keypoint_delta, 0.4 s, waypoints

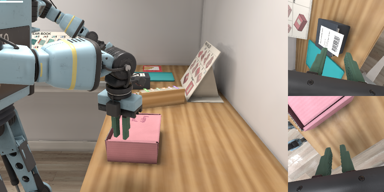R -61 353 737, 1 99 13, 90 5 -43, 18. L -151 347 1664, 70 71 5, -71 70 -6, 38. Base. Camera 494, 0 31 95, 100 -1 0

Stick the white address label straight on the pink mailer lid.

R500500500 L516520506 B500500500
